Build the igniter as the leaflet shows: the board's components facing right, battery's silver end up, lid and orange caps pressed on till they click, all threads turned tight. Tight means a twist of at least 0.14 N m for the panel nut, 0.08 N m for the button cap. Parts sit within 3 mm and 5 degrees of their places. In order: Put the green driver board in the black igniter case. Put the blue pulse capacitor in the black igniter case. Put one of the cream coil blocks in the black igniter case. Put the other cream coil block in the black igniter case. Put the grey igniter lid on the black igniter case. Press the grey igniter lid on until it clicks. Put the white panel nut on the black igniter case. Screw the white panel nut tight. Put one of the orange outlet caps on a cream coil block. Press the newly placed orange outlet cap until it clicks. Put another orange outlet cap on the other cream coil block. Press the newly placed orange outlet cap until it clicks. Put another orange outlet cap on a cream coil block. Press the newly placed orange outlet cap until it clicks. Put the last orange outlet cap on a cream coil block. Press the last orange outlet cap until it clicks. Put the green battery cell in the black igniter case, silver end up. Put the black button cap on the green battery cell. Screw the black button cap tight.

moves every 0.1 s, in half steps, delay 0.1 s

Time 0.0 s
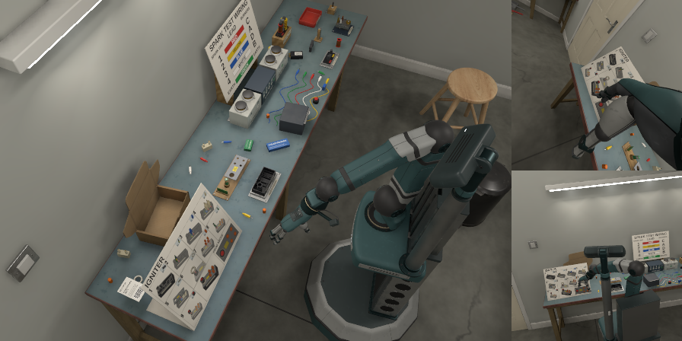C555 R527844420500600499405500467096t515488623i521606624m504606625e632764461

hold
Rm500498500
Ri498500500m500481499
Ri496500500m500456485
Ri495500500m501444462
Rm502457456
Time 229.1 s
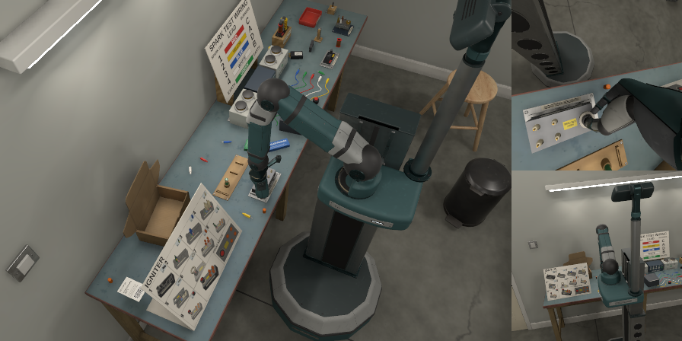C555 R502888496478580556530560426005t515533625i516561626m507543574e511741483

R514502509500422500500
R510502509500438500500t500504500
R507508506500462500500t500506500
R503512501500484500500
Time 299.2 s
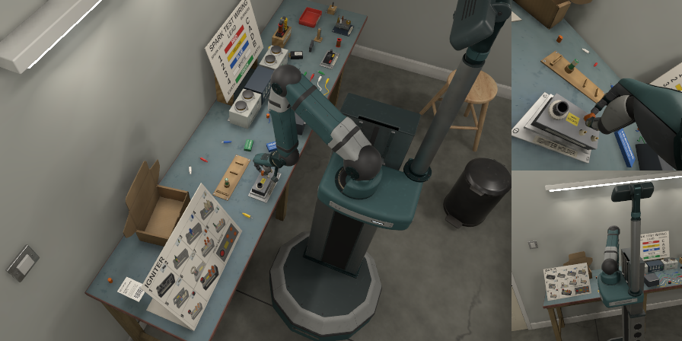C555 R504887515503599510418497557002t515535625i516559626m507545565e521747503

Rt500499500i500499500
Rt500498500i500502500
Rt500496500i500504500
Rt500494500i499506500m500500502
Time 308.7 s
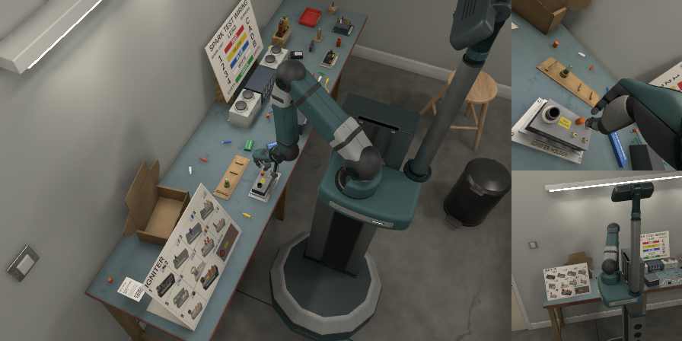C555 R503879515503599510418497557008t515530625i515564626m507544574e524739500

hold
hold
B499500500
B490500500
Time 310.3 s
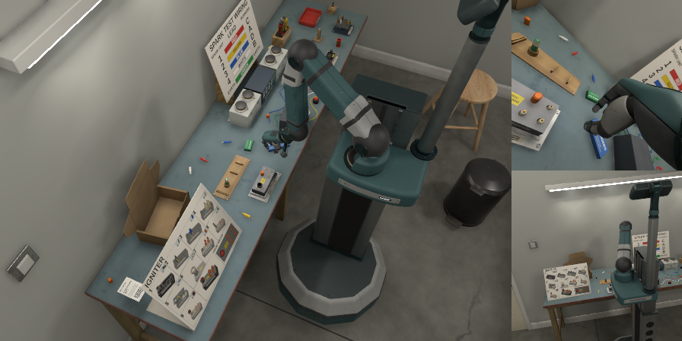C555 R513879538503599510418497558012t515528624i515566626m507544574e533739522

R475500486500494500500
R451502474498488501500
R429504464496484501500
R416506456496482501500
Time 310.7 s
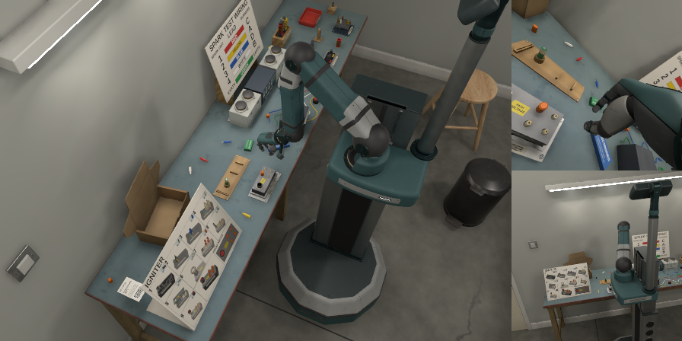C555 R504879533502600509414498551012t515528624i515566626m507544574e529739517

R408504453496480501500
R406504449496480501500
R406504447496482501500
R406504447496484501500
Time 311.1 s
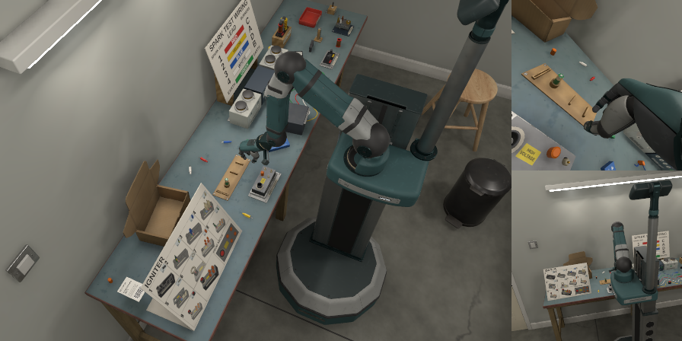C555 R484881523501600507408498539012t515528624i515566626m507544574e522741507

R406504449496486501500
R406504449496486501500
R406504449496486500500
R406504447496488500500
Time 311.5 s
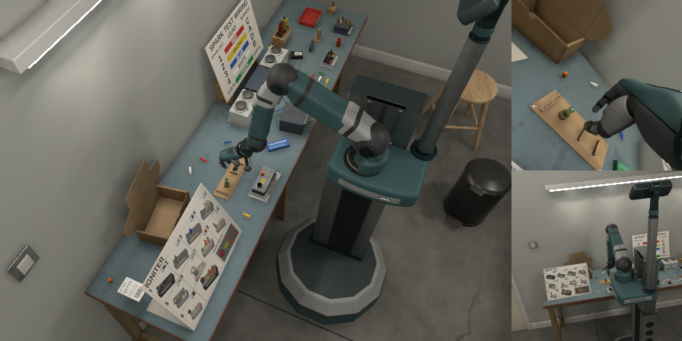C555 R464882513501600504404499529012t515528624i515566626m507544574e516744498

R406504449496490501500
R408506449496490501500
R409504450496490501500
R414506453496492501500
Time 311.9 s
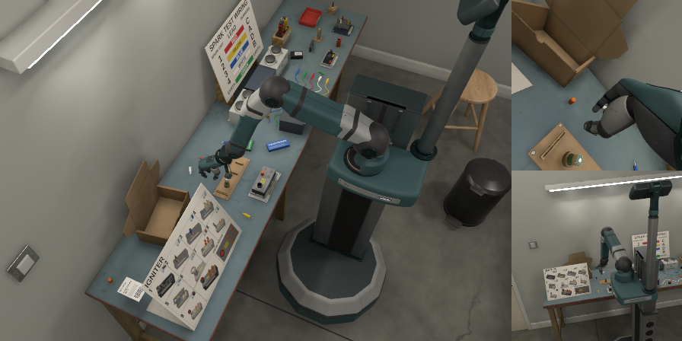C555 R445883503501600501402500522012t515528624i515566626m507544574e511751491

R439518466
R467528481498498501500
R486520491
hold
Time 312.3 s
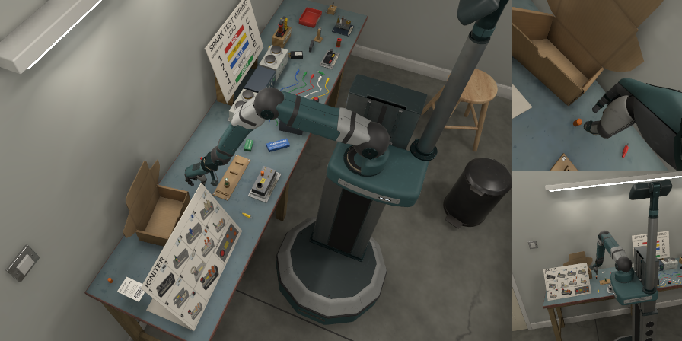C555 R436887498501600500402501519012t515528624i515566626m507544574e507758488

hold
hold
hold
hold
R502518499
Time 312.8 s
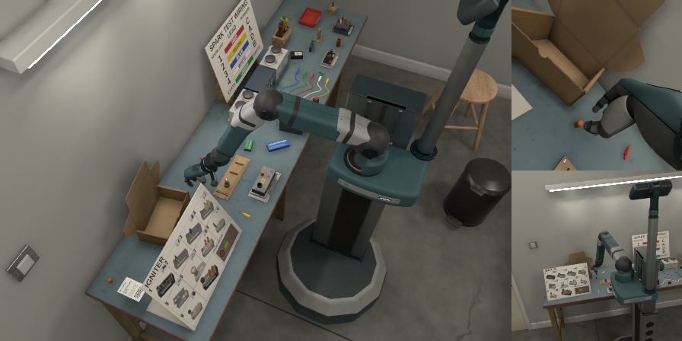C555 R436887498500600500402500519012t515528624i515566626m507544574e507758488

R502534499
R500540500
R500536500
R502534499
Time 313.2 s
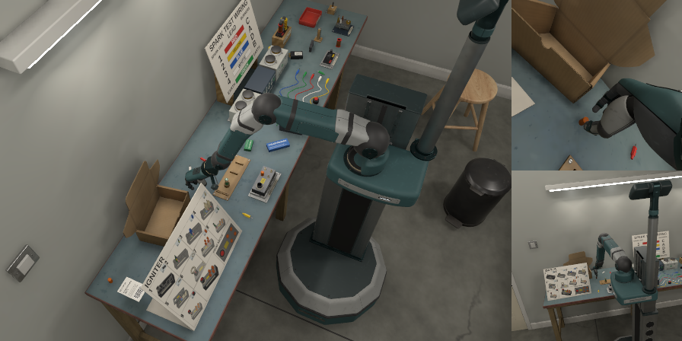C555 R436895498500600500402500519012t515528624i515566626m507544574e506764488

R500528500
R500518500
hold
hold
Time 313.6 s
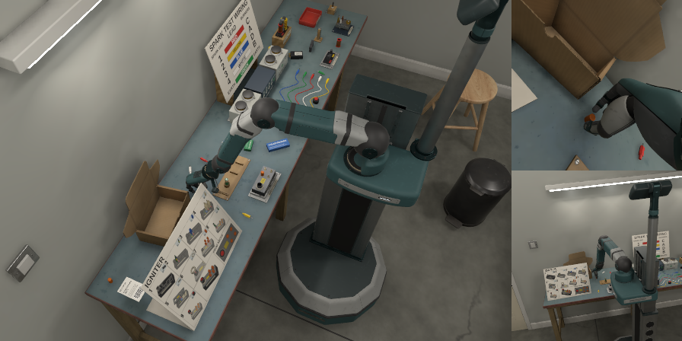C555 R436899498500600500402500519012t515528624i515566626m507544574e505768488

Rt500506500i500494500
hold
Rt500506500i501493500
Rt500505500i501493500
Rt500505500i501493500
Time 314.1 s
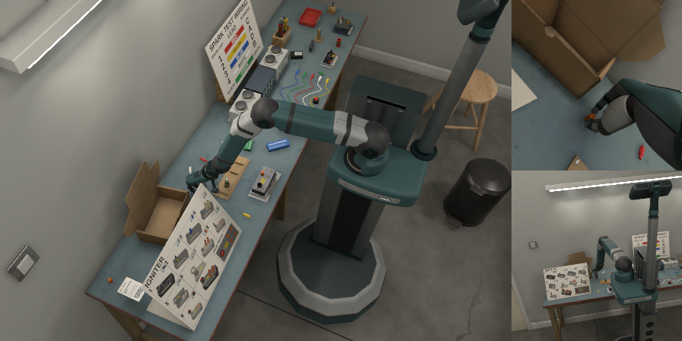C555 R436899498500600500402500519004t515533625i516560626m507544574e505768488

Rt500503499i500496499
Rt501507498i501493497m500500497
Rt501507497
Rt501510497i502491497m500500497
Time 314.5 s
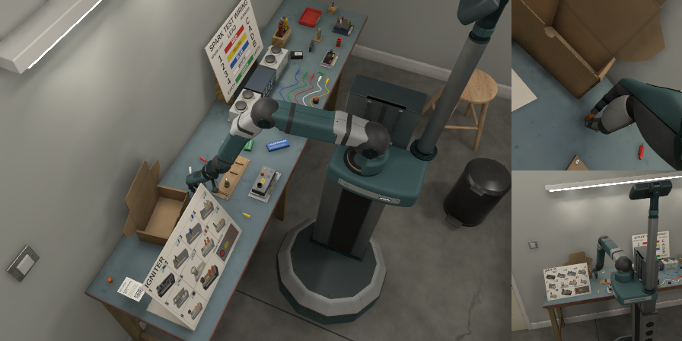C555 R436899498500600500402500519002t515534625i516558626m507544573e505768488

Rm500500497
hold
Rm500500497
hold
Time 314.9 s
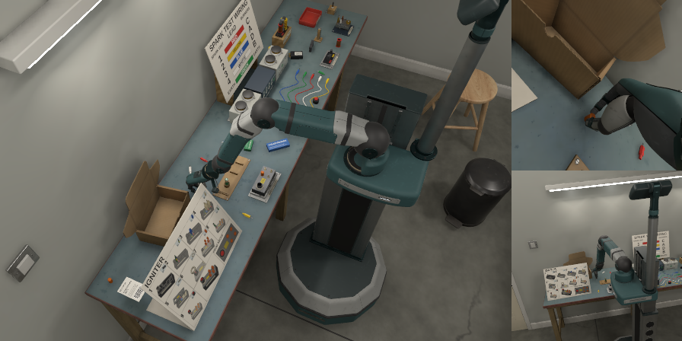C555 R436899498500600500402500519002t515534624i516558626m507544569e505768488

R502496499m500500497
R504476500
R510454504m500500497
R538442515500504500500
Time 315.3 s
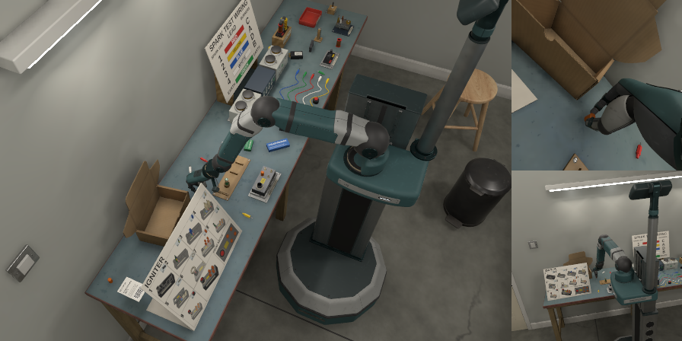C555 R437894498500600500402500519002t515534624i516558626m507544566e506763488

R571444526500508500500
R590450531500510500500
R600458533500512500500
R605468536499512498500
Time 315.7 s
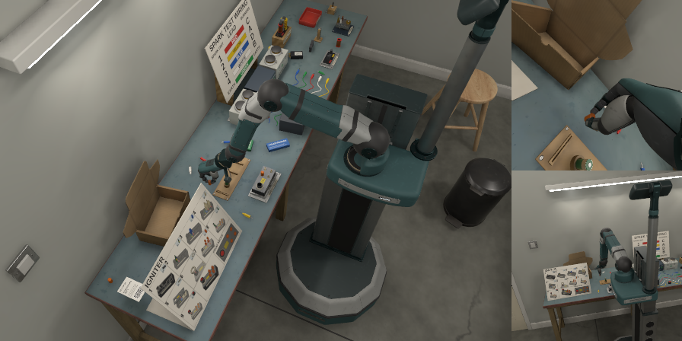C555 R454883504499600500404499526002t515534624i516558626m507544565e512748492

R607480537499514498500
R608490538499516498500
R609496540499518498500
R609498540499518498500
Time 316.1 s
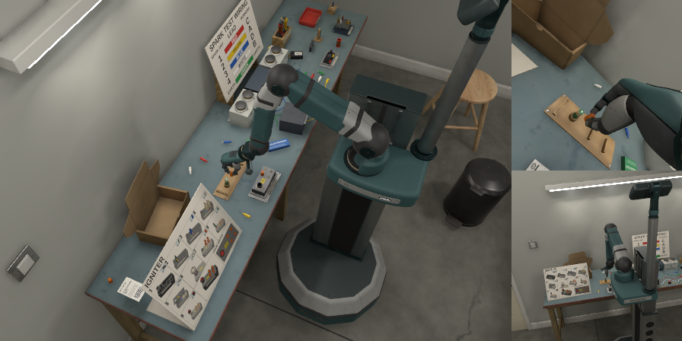C555 R477880512499600500407500537002t515534624i517558626m507544565e518740499

R611500540499520498500
R609500540500522500500
R602502539502522499500
R579512531501516497500
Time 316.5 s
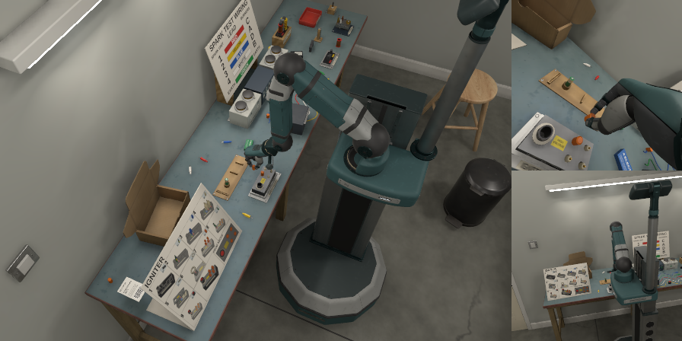C555 R499880519499600500414500551002t515534624i517558626m507544565e524739509

R551520520499512498500
R524516512
hold
hold
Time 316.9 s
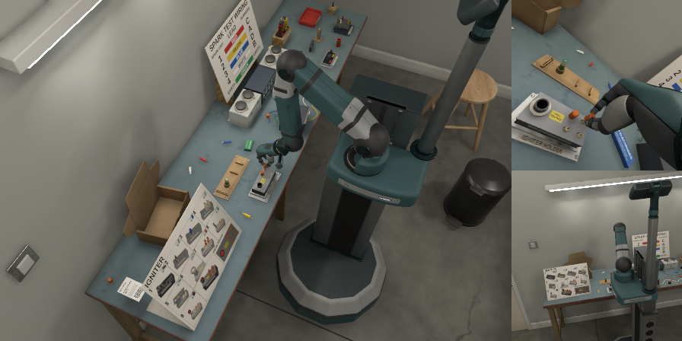C555 R506883522500600499417500556002t515534624i517558626m507544565e525742514

R503500501t502509498
hold
R502502499503498503500
R501504497507498506500
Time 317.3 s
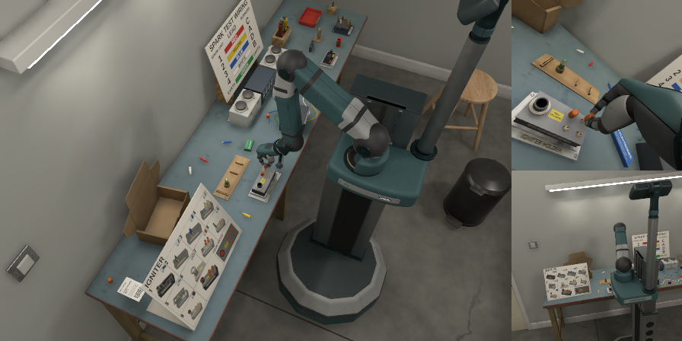C555 R506883522499600501417499555002t516534625i516558626m507544565e525743514

R501510497505498507500
R500514500
R500516500501500502500
R500516500
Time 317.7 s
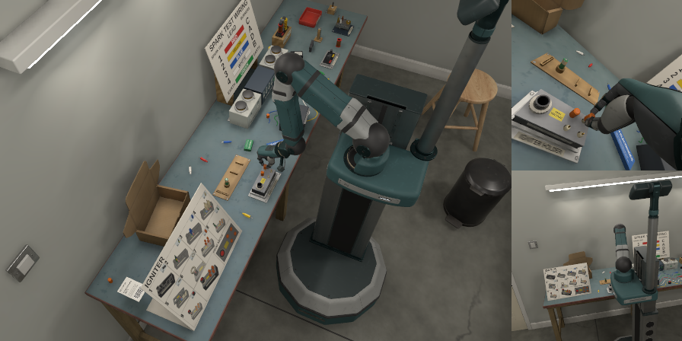C555 R506885522496600503416495555002t516534625i516558626m507544565e523747515

hold
hold
R500500500
hold
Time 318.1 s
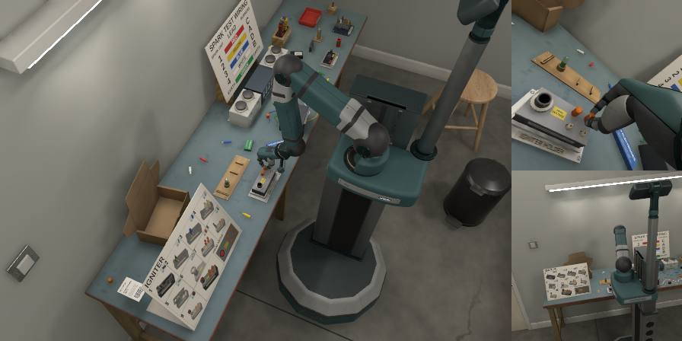C555 R506886522496600503417495555002t516534625i516558626m507544565e522748516

Rt501506498i500493498
Rt500502499i500498499
Rt500499500i500501500
Rt500497500i500503500
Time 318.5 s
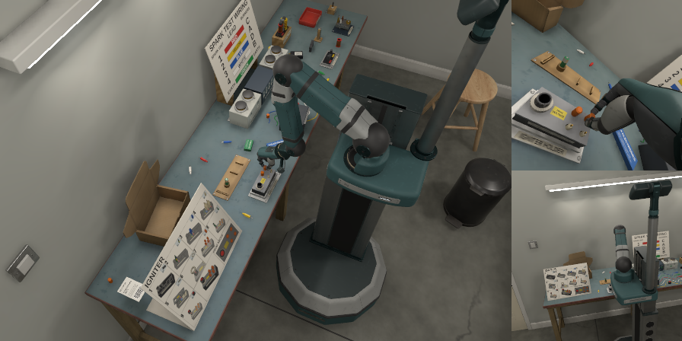C555 R506887522496600503417495555003t516533625i516559626m507544565e522748516

Rt500495500i500505500
Rt500493500i500507500m500499504
Rt499496500i499505500m500499505
Rt499499500i499502500m500500504
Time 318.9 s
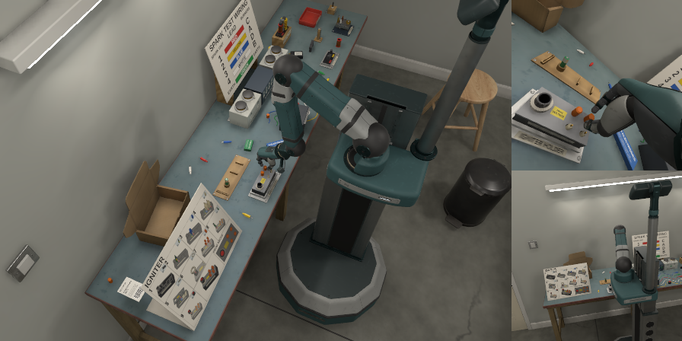C555 R506887522496600503417495555012t516527625i516566626m507543568e522748516

R500498500m500500502
R500492500m500500502
R500486500
R500484500m499500502
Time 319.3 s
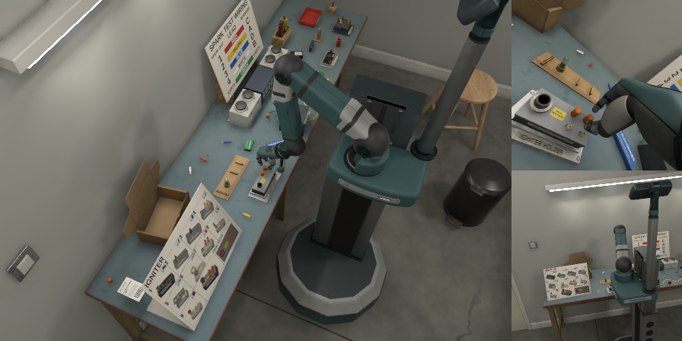C555 R506885522496600503417495555011t515528625i515566626m507543570e523747515

R501488502m499500502
R501494502m500500502
Rm500500502
Rm500501502
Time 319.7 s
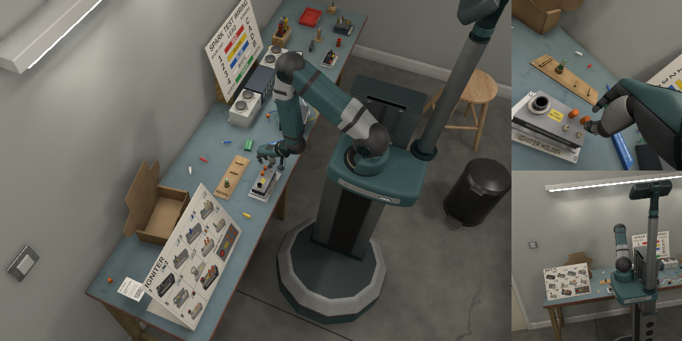C555 R506883522496600503417495555011t515528625i515566626m506543573e524745515

Rt500506500i500493500
hold
Rt500506500i501492500
Rt500506499i501494499
Rt500503499i501495499
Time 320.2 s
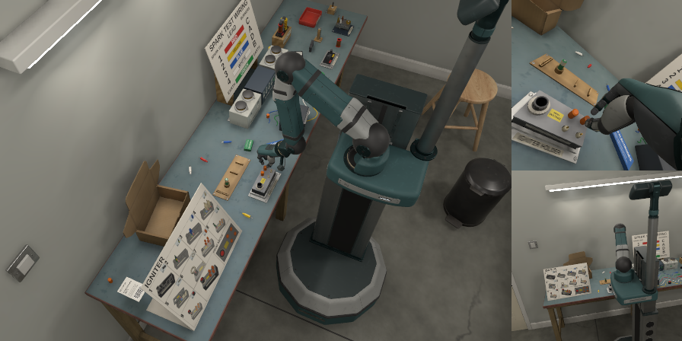C555 R506883522496600503417495555001t515535625i516558626m506544574e524745515

Rt501509497i502490496m500500498
Rt500501499i500497499m500500501
R500506500t501506498i501494498m500500498
R500510500i500495499m500500497
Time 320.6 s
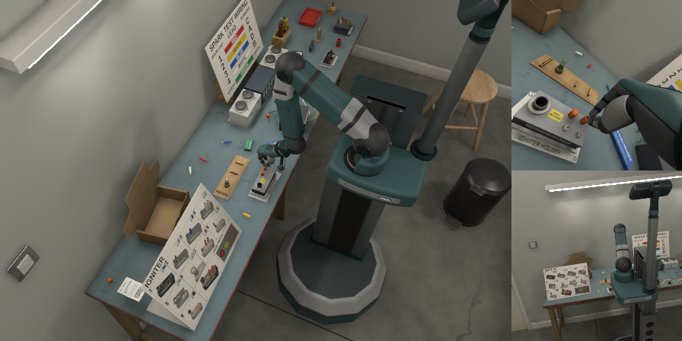C555 R506884522496600503417495555000t516539623i517552624m506544574e524745515

R500510500t501511497i502490496
R500508500t500504499i500497499m500500497
Rt499498501i499505501m500500504
R502504499t500499500i500501500m500500504
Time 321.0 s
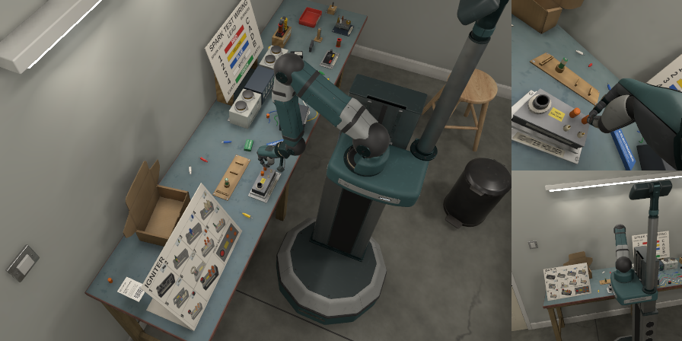C555 R506885522496600503417495555000t515540623i517552624m506544570e523747515

Rt500502499i500497499m500500501
Rm500500497
hold
R500506500m500500497
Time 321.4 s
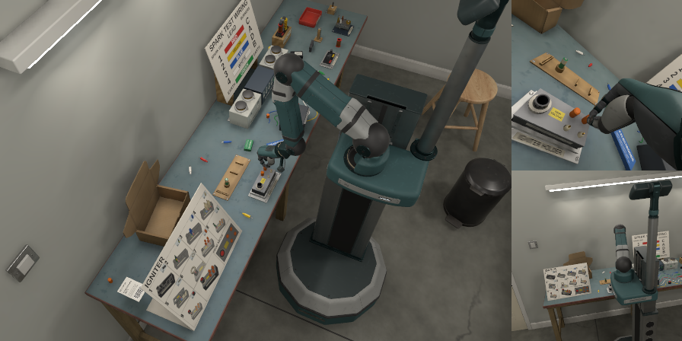C555 R506885522496600503417495555000t515539623i517552624m506544571e523747515

R500508500
R502508499m500500498
R502510499
R502512499
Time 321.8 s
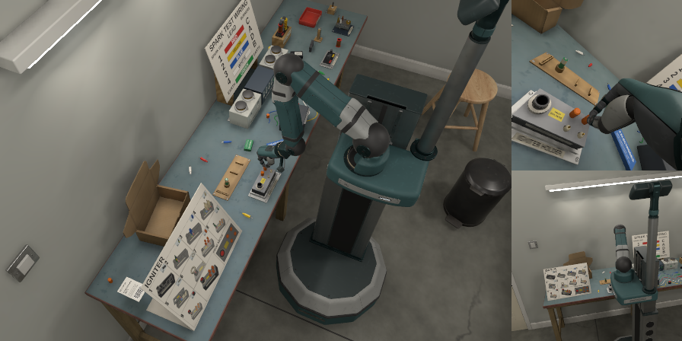C555 R506886522496600503417494555000t515539623i517551624m506544568e523747515

R504516499
R504518499
R504520499
R502522499
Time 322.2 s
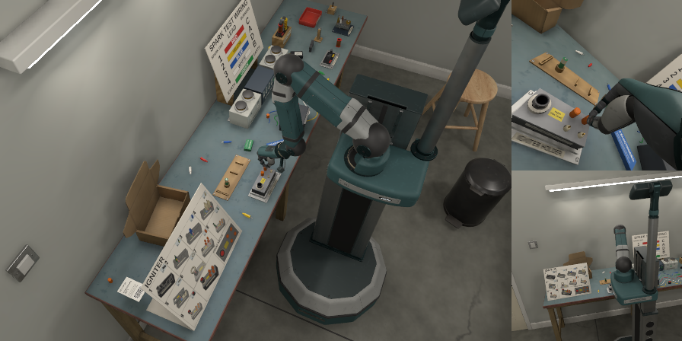C555 R506886522495600504417494555000t515538623i517550624m506544568e523748516

R501520497i500498500
R503510497
R504500499
R502490499
R502482499
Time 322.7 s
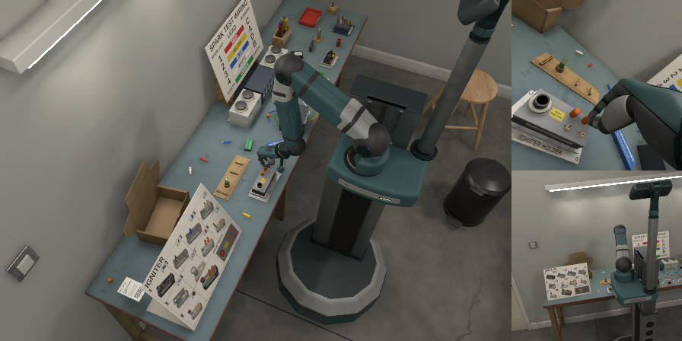C555 R506885522496600503417495555000t515539623i517551624m506544568e523746515

R500484500t501505499i501497498
R500494500t500499501i499505501m500500506
hold
Rt500499501
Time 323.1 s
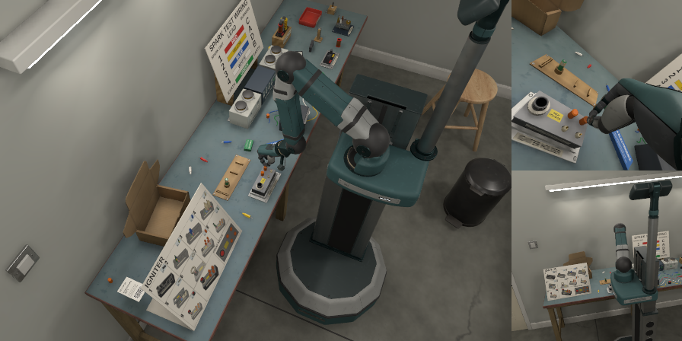C555 R506883522496600503417495555000t515539623i517553625m506543571e524744515

R500496500t500493501i499508500
R500484500t500489501i499511500
R500474500t500490500
R500480500
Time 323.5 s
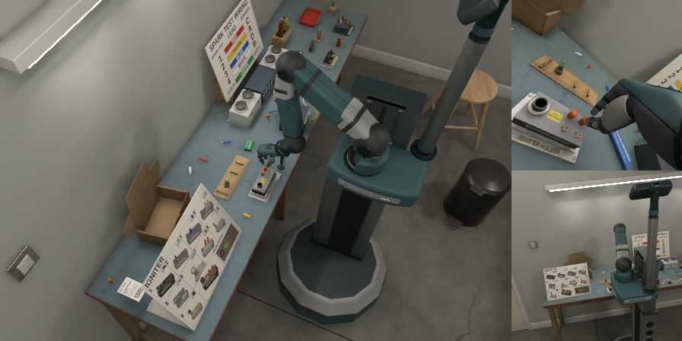C555 R506881522496600503417495555007t515531625i515562625m506544574e525741514

hold
hold
R500500500
hold
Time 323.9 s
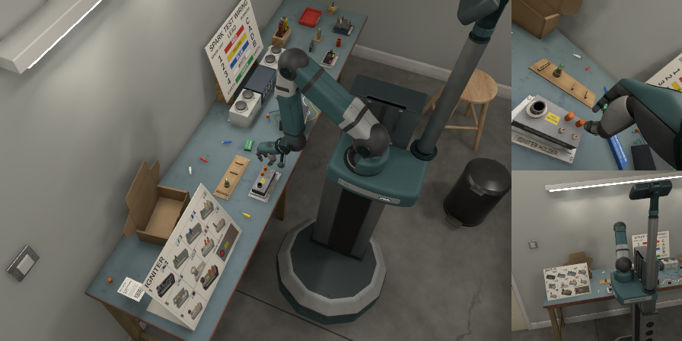C555 R506879522496600503417495555012t515528624i515566625m506544574e526740513

B506500495
B515500486
B527499475
R499500498 B537499466
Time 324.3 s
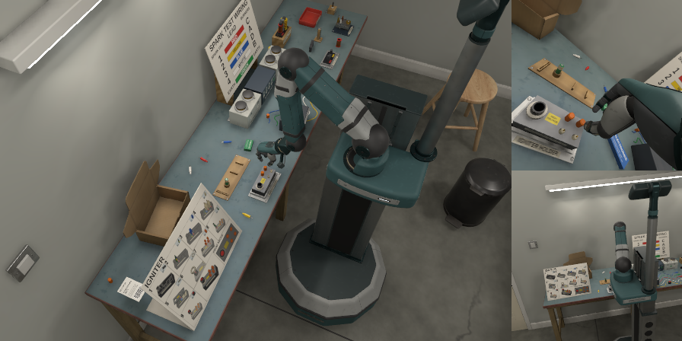C555 R506879521496600503418495557012t515527624i515566625m506544574e525740511

B547498459
B555498452
B561497446
R499500498500500500500 B565497442
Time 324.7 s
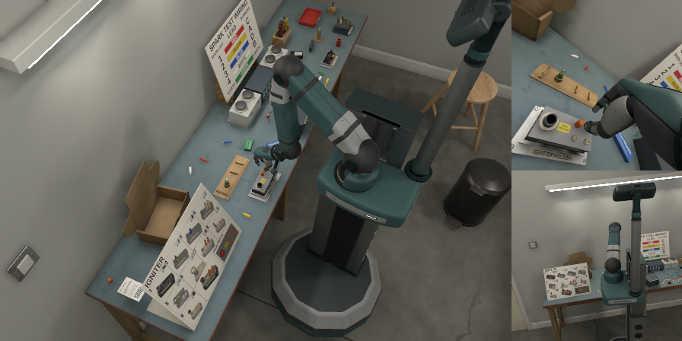C555 R501879513497600504426495567012t515527624i515566625m506544574e518740500

B567496439
B568496439
B566496441
B562497446
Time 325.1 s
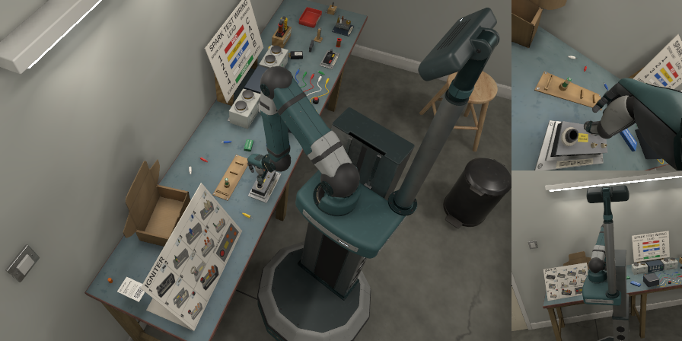C555 R494879505497600504440495580012t515527624i515566625m506544574e508740489

B557497450
B549498456
B541498464
B531499473
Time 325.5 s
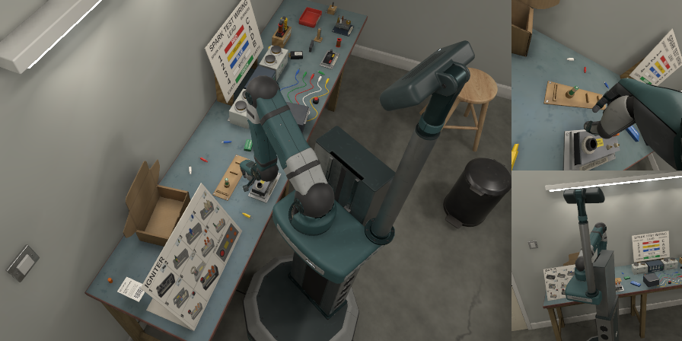C555 R486879498498600505452495587012t515527624i515566625m506544574e499740481

B520499483
R500500500 B509499493
R502500501
hold
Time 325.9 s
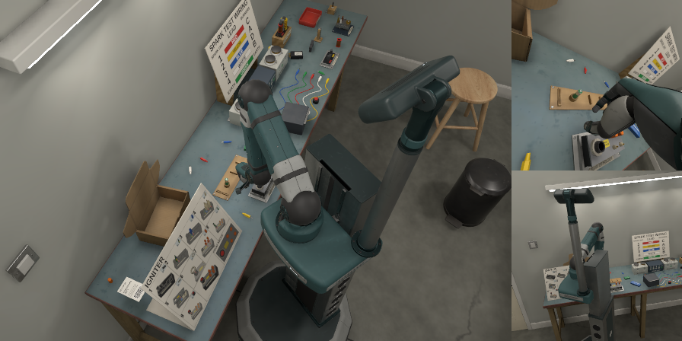C555 R484879496498600505455495589012t515527624i515566625m506544574e497740479

hold
hold
R484478488500494500500 B500500500
R469454475500488500500
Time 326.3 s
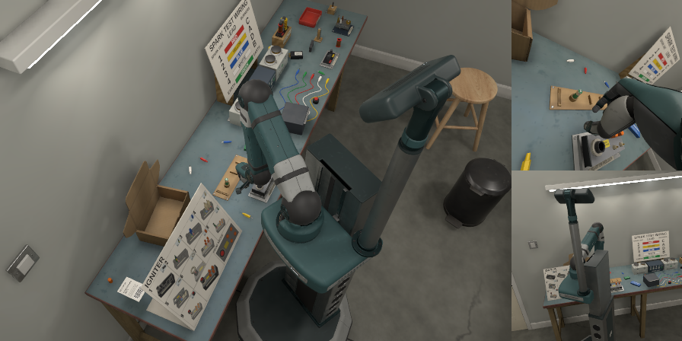C555 R484878496498600504455495589012t515527624i515566625m506544574e496738478

R454434464500482500500
R445422457498480499500
R438416459497478500500
R434418461499478502500
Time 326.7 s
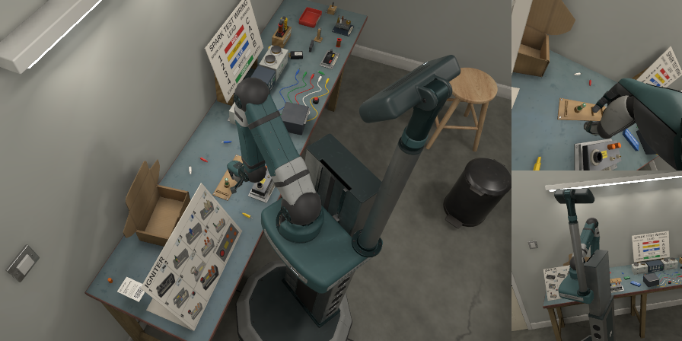C555 R474864489498600504444496582012t515527624i515566625m506544574e495722462

R431418461500478500500
R430418463498478499500
R432418457497478500500
R435418449497478500500
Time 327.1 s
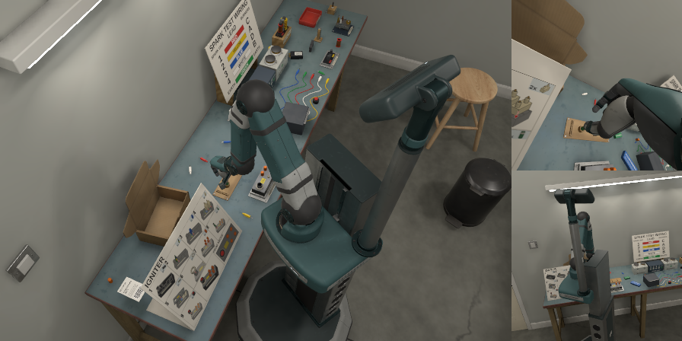C555 R460846481498600504431496572012t515527624i515566625m506544574e500708443

R438422439498476499500
R439430432500474500500
R429446429499474502500
R416460432497472500500
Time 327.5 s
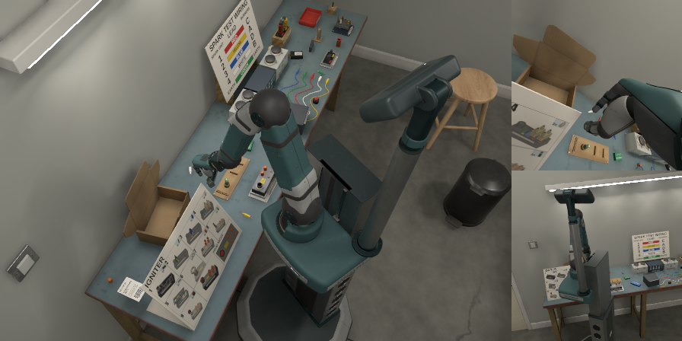C555 R448830469497600503419496559012t515527624i515566625m506544574e507701428

R407478430498472499500
R406490426498472499500
R406498426497474500500
R406500426497476500500
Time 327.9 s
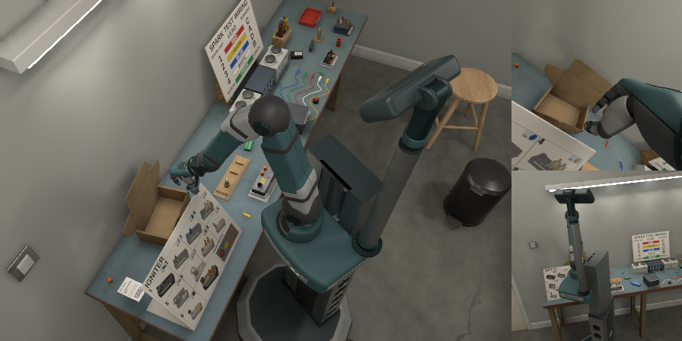C555 R429826455498600502409498541012t515527624i515566625m506544574e502702424

R406502426497476500500
R407504424500476500500
R407512424500478500500
R408524426499482502500
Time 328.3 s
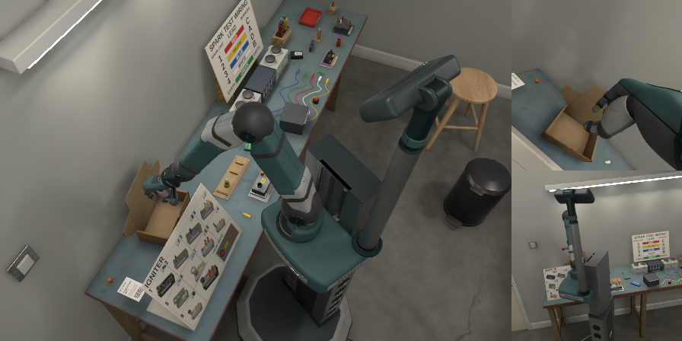C555 R410826441499600501403499525012t515527624i515566625m506544574e491706422

R415542431499484502500
R421556436500484500500
R429572442500486500500
R437582448499490502500
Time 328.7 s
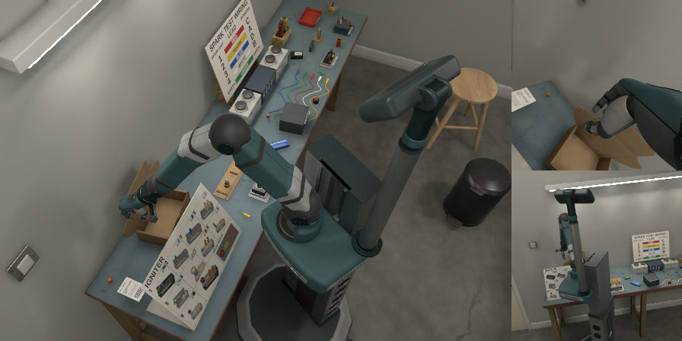C555 R393836427500600501401500513012t515527624i515566625m506544574e475716419

R440588453499492502500
R442590454499492502500
R442590454499490502500
R443590456500490500500
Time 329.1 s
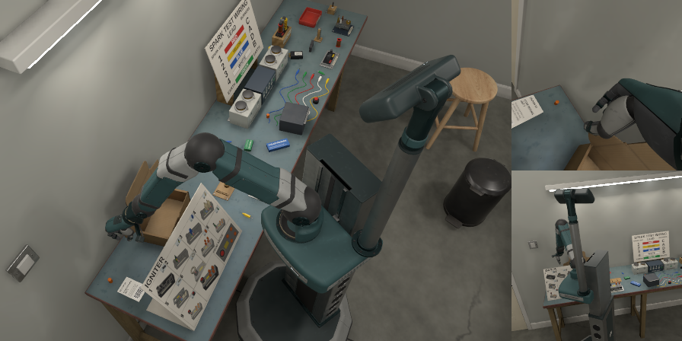C555 R381854418500600500400500506012t515527624i515566625m506544574e460732416

R443592456500492500500
R443592456499492502500
R445590457500492503500
R450588461500494503500
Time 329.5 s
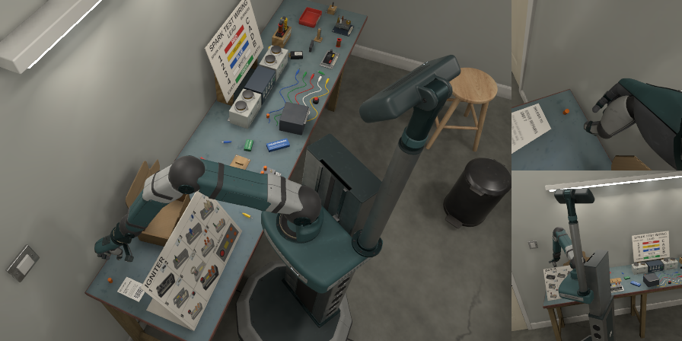C555 R369872408501600500400501499012t515527624i515566625m506544574e450752412

R464576472499496502500
R481562485
R494536495
R498514499
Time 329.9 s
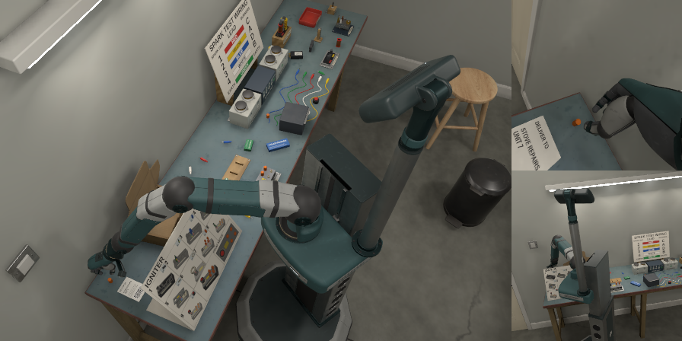C555 R362886403501600500400501497012t515527624i515566625m506544574e446765410

hold
hold
R502502501
hold
